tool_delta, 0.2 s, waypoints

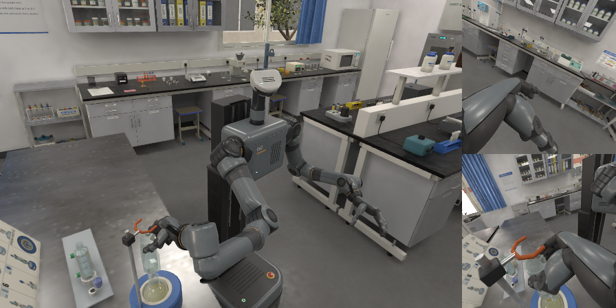R -216 596 594, -76 65 -3, -3 1 100, 39, tips 17 19 124, 26 75 125, 6 74 124, -14 42 57. L 572 768 864, -31 51 -80, -93 1 37, 96, tips 17 13 122, 29 -106 123, 6 -107 125, -18 -107 121. Base. Camera 887, 1 46 89, 100 -3 0

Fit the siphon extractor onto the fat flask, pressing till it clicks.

R498502501501498498485t505536488i498482496m500483495r500499500 L500500500 B500500500
